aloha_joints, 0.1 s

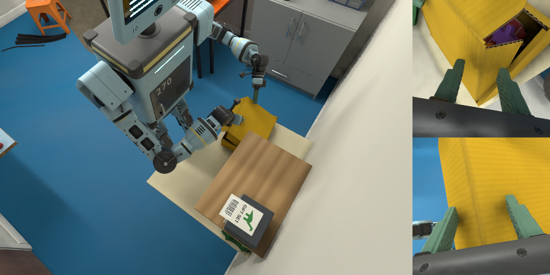R joints 54 9 -72 98 -126 67 -23, 352 136 914, 4 59 -80, 98 12 13, 63. L joints -2 47 0 114 -101 64 -141, 372 294 899, 36 -62 -70, -30 63 -71, 44. Torso joints 515. Base. Camera 639 -453 1936, -30 35 -89, 80 59 -3
[-0.027, 0.821, -0.005, 1.993, -1.765, 1.117, -2.463, 0.40, 0.949, 0.164, -1.254, 1.718, -2.203, 1.163, -0.401, 0.57, 0.515, 0.000, 0.000, 0.000]

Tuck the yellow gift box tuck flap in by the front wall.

[-0.025, 0.821, -0.005, 1.992, -1.766, 1.117, -2.463, 0.40, 0.934, 0.174, -1.277, 1.750, -2.299, 1.135, -0.379, 0.53, 0.515, 0.000, 0.000, 0.000]
